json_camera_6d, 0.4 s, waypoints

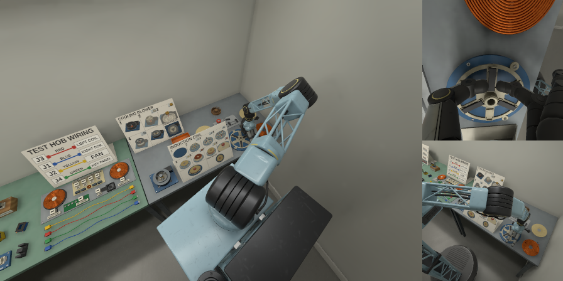R 286 -44 1373, 5 64 76, 50 65 -58, 13, tips 0 -19 158, 30 120 161, 0 16 160, -30 120 161. Base. Camera 1132, 0 -57 -82
{"arm": {"position": [0.286, -0.044, 1.373], "rotation": [0.865, -0.411, 0.287, 0.499, 0.646, -0.577], "gripper": 0.013, "thumb": [0.000, -0.019, 0.158], "index": [0.030, 0.120, 0.161], "middle": [0.000, 0.016, 0.160], "ring": [-0.030, 0.120, 0.161]}, "base": [0.000, 0.000, 0.000]}

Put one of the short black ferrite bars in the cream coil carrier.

{"arm": {"position": [0.257, -0.087, 1.369], "rotation": [0.633, -0.628, 0.453, 0.771, 0.460, -0.440], "gripper": 0.012, "thumb": [0.000, -0.018, 0.158], "index": [0.030, 0.124, 0.158], "middle": [0.000, 0.016, 0.160], "ring": [-0.030, 0.124, 0.158]}, "base": [0.000, 0.000, 0.000]}
